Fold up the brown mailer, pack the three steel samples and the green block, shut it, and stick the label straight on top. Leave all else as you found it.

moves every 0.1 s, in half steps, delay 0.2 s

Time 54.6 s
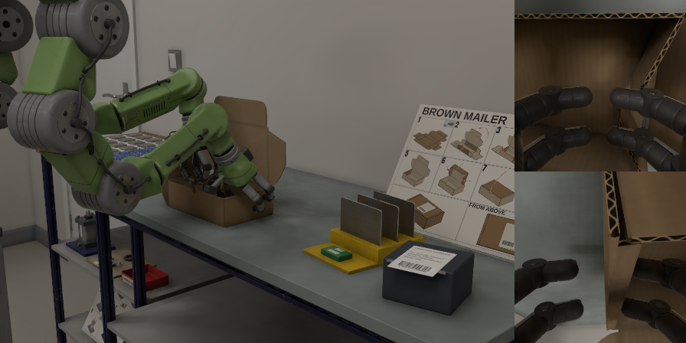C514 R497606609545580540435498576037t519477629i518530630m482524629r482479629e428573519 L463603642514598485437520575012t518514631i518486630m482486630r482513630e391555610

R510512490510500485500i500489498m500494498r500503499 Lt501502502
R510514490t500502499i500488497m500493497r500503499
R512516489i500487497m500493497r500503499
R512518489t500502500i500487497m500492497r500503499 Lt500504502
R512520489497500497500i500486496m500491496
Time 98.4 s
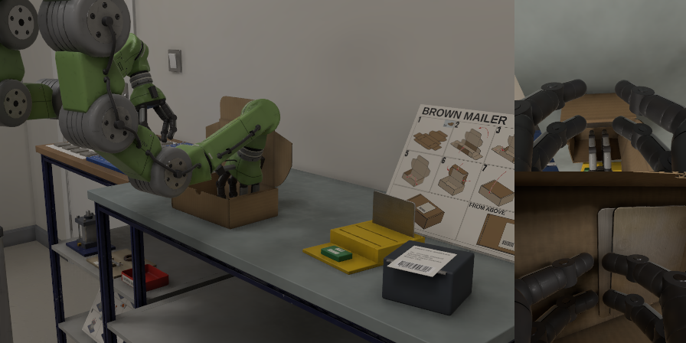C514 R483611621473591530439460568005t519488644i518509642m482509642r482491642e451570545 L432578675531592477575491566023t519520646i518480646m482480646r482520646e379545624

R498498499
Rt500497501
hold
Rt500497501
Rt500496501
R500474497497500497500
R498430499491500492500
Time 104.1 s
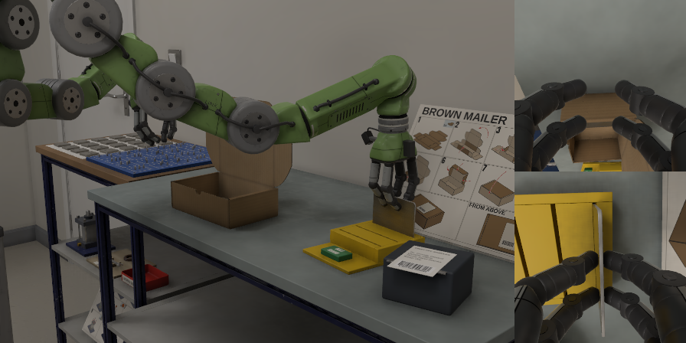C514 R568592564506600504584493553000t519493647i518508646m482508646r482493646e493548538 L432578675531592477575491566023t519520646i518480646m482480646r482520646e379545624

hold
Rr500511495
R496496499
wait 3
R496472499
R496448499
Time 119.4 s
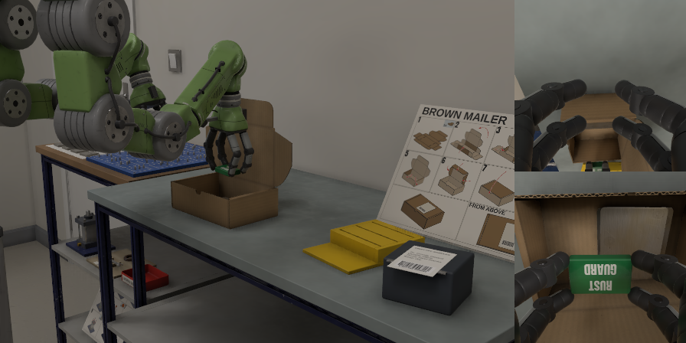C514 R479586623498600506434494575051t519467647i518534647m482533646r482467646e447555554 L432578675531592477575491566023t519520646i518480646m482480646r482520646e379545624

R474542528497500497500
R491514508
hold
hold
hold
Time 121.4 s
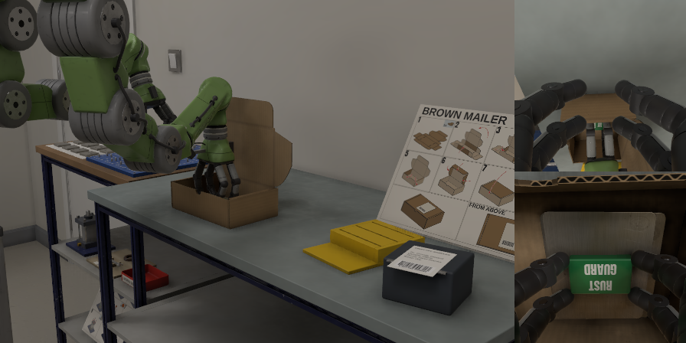C514 R472609632500600499434500575051t519467647i518534647m482533646r482467646e445563562 L432578675531592477575491566023t519520646i518480646m482480646r482520646e379545624

Rt500499500r500499500
Rt500498500i500502500m500502500r500498500
Rt500498500i500503500m500502500r500498500
Rt500494500i500506500m500506500r500494500
Ri500508500m500508500r500492500
Ri500508500m500508500r500492500
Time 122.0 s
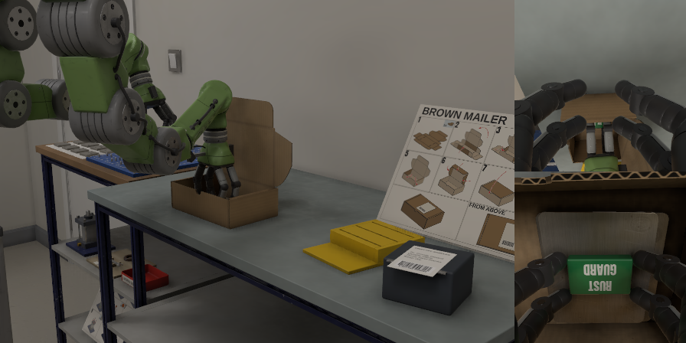C514 R472610632500600500434500575056t519464647i518536646m482535646r482465646e445564562 L432578675531592477575491566023t519520646i518480646m482480646r482520646e379545624

Ri500507500m500507500r500493500
hold
hold
hold
R498468496i500501501m500500501r500500501
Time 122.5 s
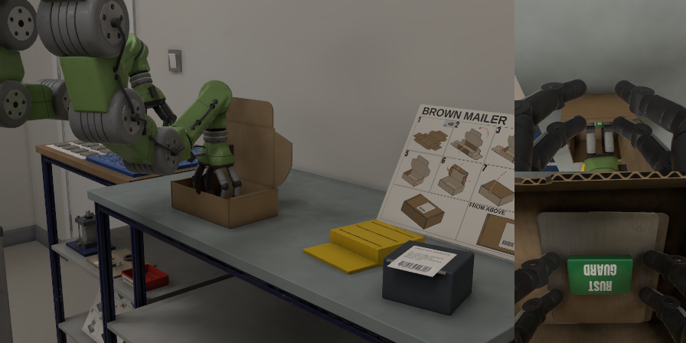C514 R472610632500600500434500575070t519459647i518545646m482545646r482456646e445564562 L431578675531592477575491566023t519520646i518480646m482480646r482520646e379545624

R499436494498498499500t500501500i500498501m500498501r500502501
R501418493499486494500t500503500i500495500m500495500r500505500
R501420483499472489500t500510499i500485499m500485499r500514499
R500420474500456484500t500503500i500497500m500497500r500503500
R500420469498446480500t500503500i500495500m500495500r500505500
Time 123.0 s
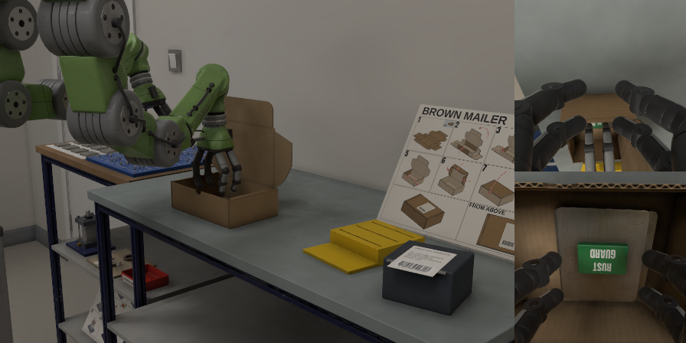C514 R472596631504600500427503568061t519463647i518540647m482539647r482461647e444559562 L432578675531592477575491566023t519520646i518480646m482480646r482520646e379545624

R502418466496442479500t500504500i500494500m500494500r500506500
R504418467498440477500t500510499i500485498m500486498r500514498
R507420469498440477500t500503500i500497500m500497500r500503500
R509420474496440476500t500505499i500494499m500494499r500506499
R512420479496440476500t500510498i500487497m500487497r500513497
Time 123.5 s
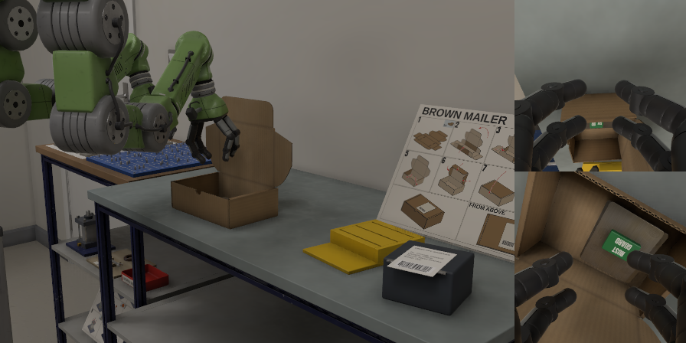C514 R474576624521597506405519525040t519472646i518527646m482527646r482472646e439550554 L431578675531592477575491566023t519520646i518480646m482480646r482520646e379545624

R515420484498442477500t500502500i500497500m500497500r500503500
R520422491498442477500t500507499i500489498m500489498r500511498
R523422493498442477500t500497502i500504502m500504502r500496502
R524424496498442477500t500501500i500498500m500498500r500502500
R525426497499444479500t500497501i500504502m500504502r500496502
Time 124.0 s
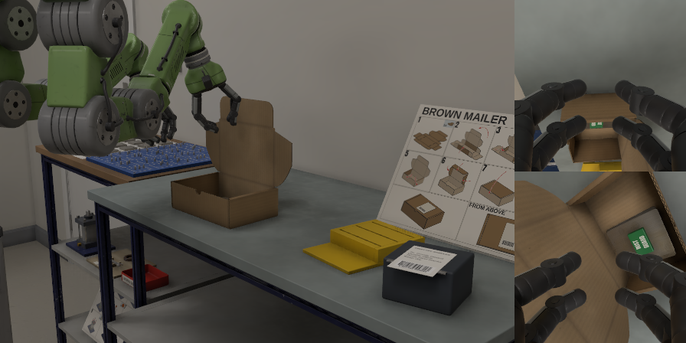C514 R478558621533593518409537479025t519478645i518519645m482519645r482481645e437544550 L431578675531592477575491566023t519520646i518480646m482480646r482520646e379545624

R529436503500452482500t500500501
R535448511500462484500t500501501i500501501m500501501r500499501
R553464530500476490500t500503499i500496499m500496499r500504499
R569480546499488494500t500502500i500498500m500498500r500502500
R560506541503496497500t500503499i500496499m500496499r500504499
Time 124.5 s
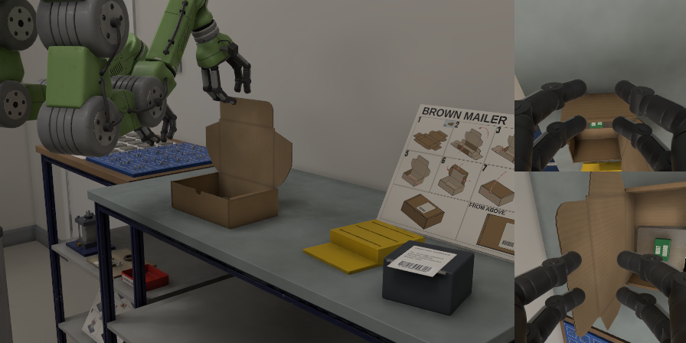C514 R486541624537587532433549444029t519477647i518522646m482522646r482478646e440538549 L431578675531592477575491566023t519520646i518480646m482480646r482520646e379545624

R537532525504500495500t500508498i500489497m500489497r500511497
R514548509t500503501i500498501m500498501r500502501
R503546497507500495500t500505499i500493498m500493498r500507498
R498530493507500495500t500498501i500502502m500502502r500498502
R497512495507500495500t500504500i500497501m500498501r500502501
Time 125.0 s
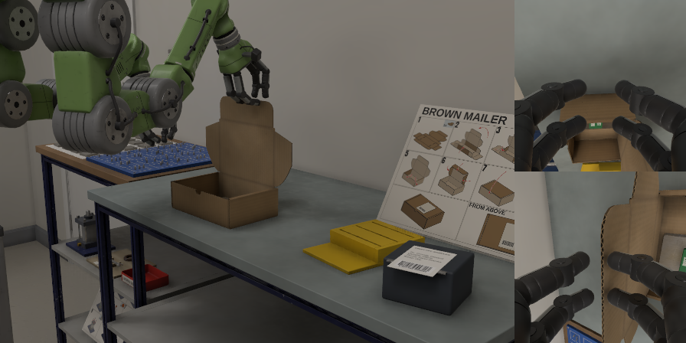C514 R497548632539585534437552443015t519484646i518515646m482515645r482485645e445541555 L432578675531592477575491566023t519520646i518480646m482480646r482520646e379545624

R500502497504500495500t500502501m500499502r500501502
R501502498504500495500t500503501i500496501m500496501r500504501
R498500499504500495500t500504500i500495500m500495500r500505500
R495500493508500494500t499505500i500495500m500494500r500506500
R481502482514500486500t499505500i500494500m500494500r500506500
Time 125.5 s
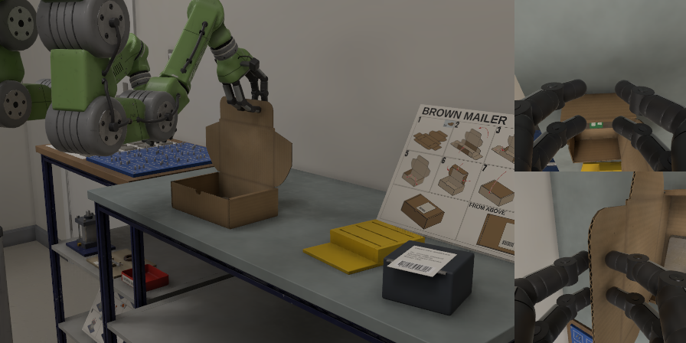C514 R497550631542582537439557445009t519487647i518512647m482512647r482488647e444545553 L432578675531592477575491566023t519520646i518480646m482480646r482520646e379545624

R468506469522500476500t500506497i500490495m500490495r500510495
R464512465526500472500t500516491i500476486m500476486r500525486
R468518469526500472500t500525485i500465476m500465476r500536475
R476520475520500478500t500525485i500464475m500464475r500537474
R481526479513500484500
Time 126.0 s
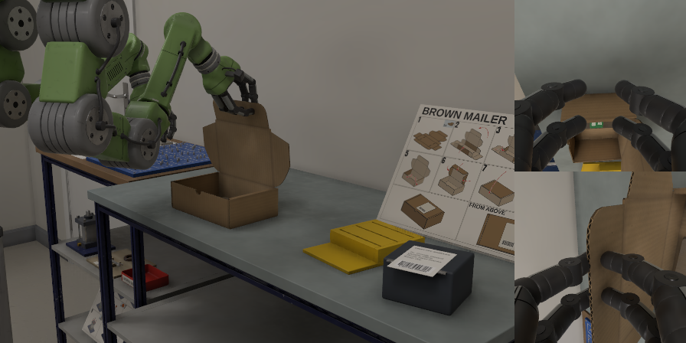C514 R491551627555567549450574455001t518491646i518508646m482508646r482492647e437556542 L431578675531592477575491566023t519520646i518480646m482480646r482520646e379545624

R485532483508500491500
R489540486505500494500t500522487m500466476
R492548488504500495500i500467477m500467477r500535476
R494550492504500495500t500516491i500473484m500474484r500527484
R497544495503500497500t500505498i500490495m500490495r500509496
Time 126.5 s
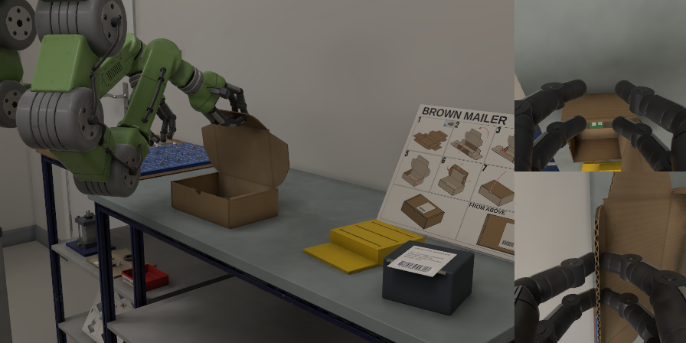C514 R486556622562555556459583463000t518494644i518506645m482506645r482494645e430566528 L431578675531592477575491566023t519520646i518480646m482480646r482520646e379545624

R498538496t500497501i500500499m500500499r500498501
R501536498t500496501i500500499m500500499r500498501
R504538501t500498501m500498498
R509540505t500499501i500499499m500499499
R512544507t500497500i500501499m500501499r500499500
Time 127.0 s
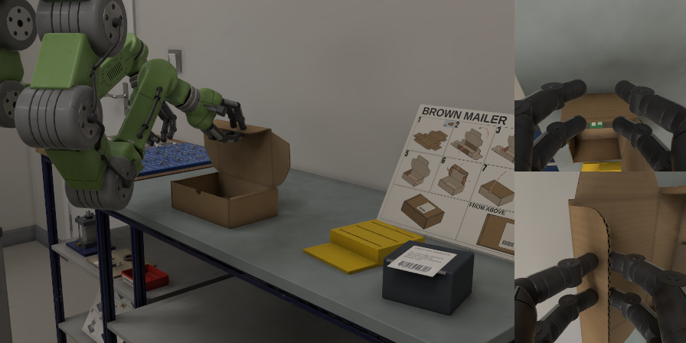C514 R485565622563552557461585465003t518490644i518510647m482510647r482489645e428571521 L432578675531592477575491566023t519520646i518480646m482480646r482520646e379545624

R515546510t500493501i500507499m500507499r500496501
R517546511t500492500i500507498m500507498r500497500
R514530509t500494502i500506500m500506500
Rt500499501i500503501
Rm500500501e505518517
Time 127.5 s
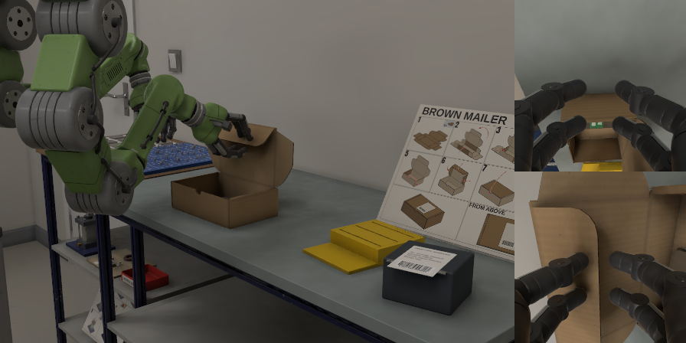C514 R488573624563552557461585465021t518481646i518518646m482518646r482478647e428572521 L432578675531592477575491566023t519520646i518480646m482480646r482520646e379545624

Rr500504499
R501502498t500503499i500496499m500496499r500505499
Rt500507498i500490497m500491497r500510497
R498500496t500508497i500489496m500490496r500512496 L508500499
R485490480t500503499i500495498m500495498r500508498 L546498504500498497500e520496514
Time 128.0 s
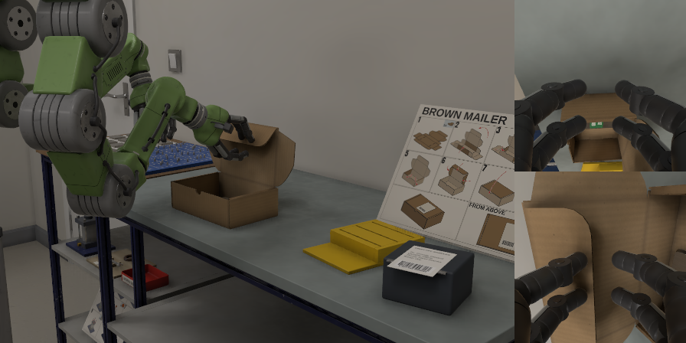C514 R489574624563552557461585465018t518483646i518517646m482516646r482480646e428574522 L431578675531592477575491566023t519520646i518480646m482480646r482520646e379545624

R472480462497500503500t500497501i500505501m500504501r500498501 L588498509498496493500e538488526
R474476430496498515500t500492502i500510503m500510503r500492503e489500466 L612498511498496493500e526488519
R490482407490496528500t500493502i500510503m500510503 L609498509499496492500
R525492399486492543500t500496501 L571496504e534504522
R559496409482488550500e499480504 L528494500e515510510
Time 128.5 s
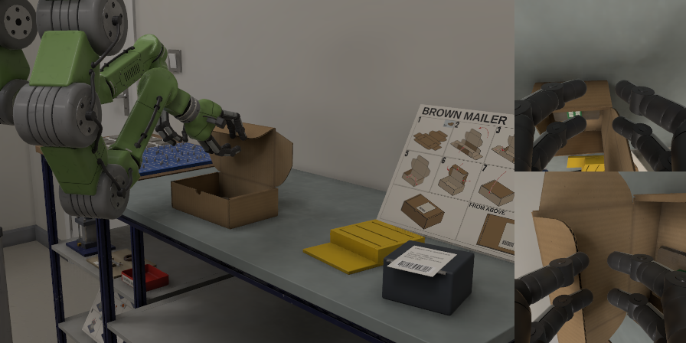C514 R484570614559557556456582463018t518482646i518516646m482516645r482484646e427573517 L449579677535591476573490568023t519520647i518480646m482480646r482520646e386543628

R583502420481486555500i500501500r500499500
R593502434480486556500r500499500
R603506447480488556500
R607510458483488553500
R607514473484490549500
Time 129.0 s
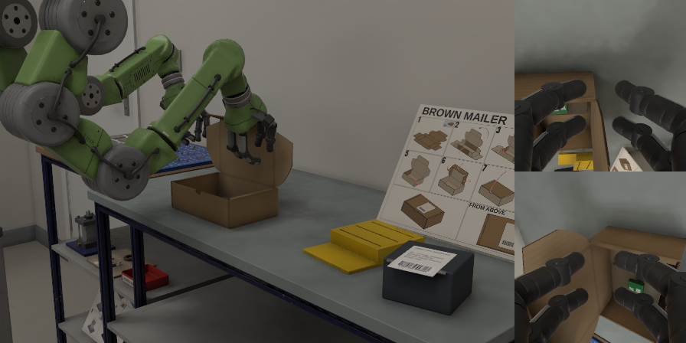C514 R500571594520584550431549446025t518480647i518520647m482520647r482480646e434565523 L455578677537590477572488568023t519520647i518480646m482480646r482520646e390544631

R596518493485490544500
R570524534489494532500
R543528571492496519500
R517522565
hold
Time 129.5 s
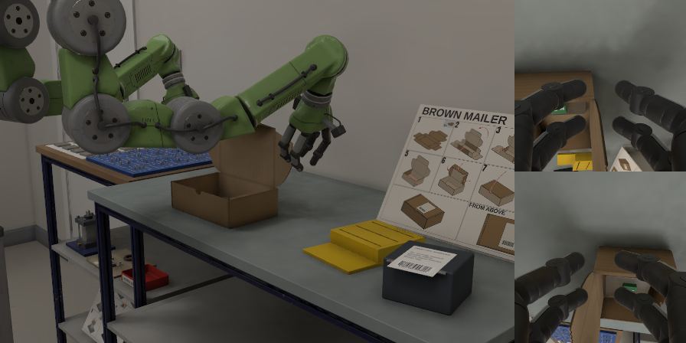C514 R524577596481590540424512436024t518480647i518520647m482520647r482480646e470545538 L456578677537590477572488568023t519520647i518480646m482480646r482520646e390544631

R493504505501502498500
hold
hold
hold
hold
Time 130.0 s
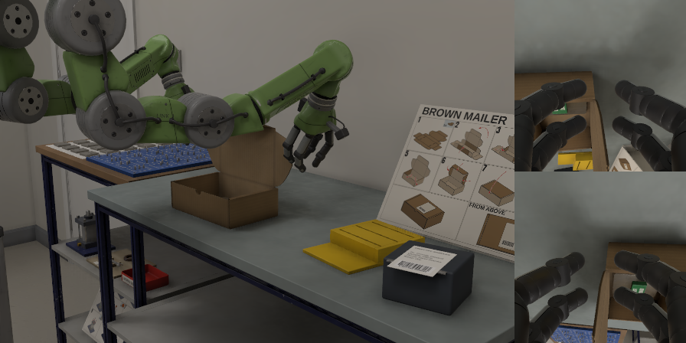C514 R524578600481590539424511436024t518480647i518520647m482520647r482480646e472545540 L455578677537590477572488568023t519520647i518480646m482480646r482520646e390544631

R499500502 L500500500
R496500502 L500500500
hold
hold
hold
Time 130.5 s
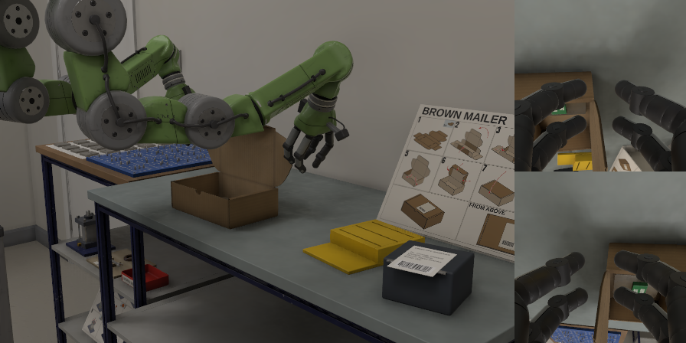C514 R524579600481590539424511436024t518480647i518520647m482520647r482480646e472546541 L456579678537590477572488568023t519520647i518480646m482480646r482520646e390544631

R486500514496504505500t500502500i500499500m500499500r500501500 L515496484495498503500t500499500r500499500
R475498531492506506500t500506498i500493498m500493498r500507498 L530496470492496506500t500496498i500506498m500506498r500494498
R467498540493504505500t500503500i500498500m500498500r500502500 L537498463495496506500t500498500i500502500m500502500r500498500
R467498538t500502499i500497499m500498499r500502499 L533500462t500496501i500504501m500504501r500496501
R464500535t500507498i500491497m500491497r500509497 L532498461t500498501i500502501m500502501r500498501
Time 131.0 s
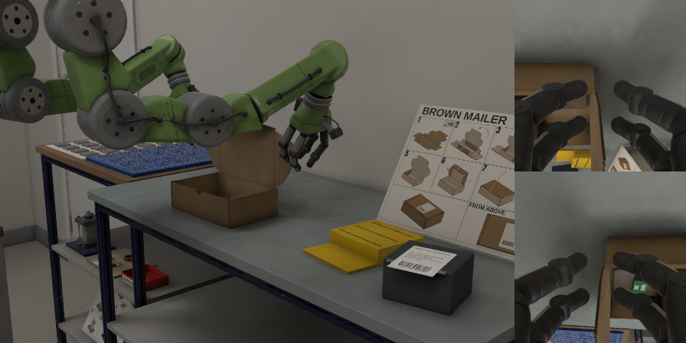C514 R520578606479591536422507438017t518484646i518516646m482516646r482484646e471545544 L461578673534590474571493570017t519517645i518483645m482483645r482516646e393542630

R466498532t500504501i500497501m500497501r500503501 L527498463t500496500i500504500m500504500r500496500
R476498519502504501500t500502501 L517498475500498500500t500495500i500505500m500505500r500495500
R489498507502506501500t500502501i500499502m500499502r500500502 L504498488500494500500t500496499i500506498m500506498r500494498
R496498499500506500500t500505500i500496500m500496500r500504500 L498498496498492499500t500490496i500514494m500514494r500486494
R495498496500510500500i500495500m500495500r500505500 L495498496498490499500t500496500i500503500m500503500r500496500
